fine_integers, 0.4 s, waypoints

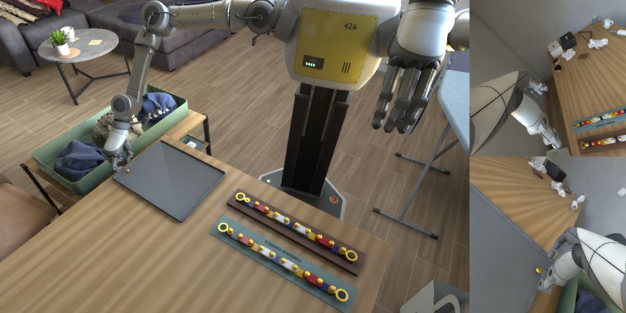R 498 -644 50, 0 0 -100, 100 -3 0, 14, tips 16 29 122, 18 73 123, 6 47 80, -11 43 71. L 580 127 582, 0 0 -100, -100 0 0, 104, tips 9 10 133, 25 -112 135, 6 -113 135, -11 -113 131. Base. Camera 1056 45 863, -66 -27 -71, -37 93 -1
49796,-64396,4962,22536,21867,79,1439,1618,2919,12205,1753,7295,12333,631,4661,7963,-1073,4344,7129,58044,12741,58208,22215,-22212,-35,10370,876,998,13307,2488,-11244,13485,650,-11259,13530,-1132,-11319,13130,0,0,0

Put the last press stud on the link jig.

49512,-64414,829,22531,21861,71,1481,1646,2907,12208,1744,7266,12330,621,4678,7991,-1034,4307,7139,58043,12720,58210,22205,-22202,-13,10370,876,998,13307,2488,-11244,13485,650,-11259,13530,-1132,-11319,13130,0,0,-2
